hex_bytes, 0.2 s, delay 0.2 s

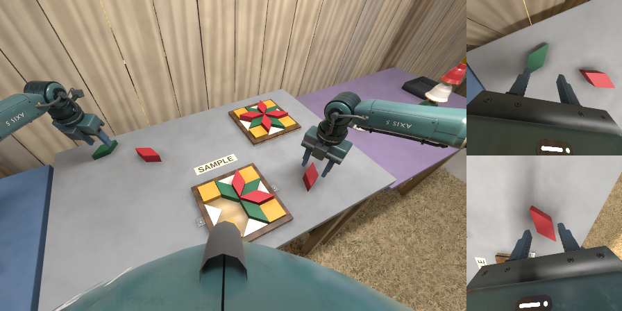R 245 479 384, 0 100 -1, 76 0 -65, 53. L -440 469 481, 3 97 22, 99 0 -11, 53. Base. Head -2 48. Camera 542, 0 74 67, 100 0 0

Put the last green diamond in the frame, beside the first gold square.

7FE7FC80680080080084C8037E086D7FB80B80384B800800800800800
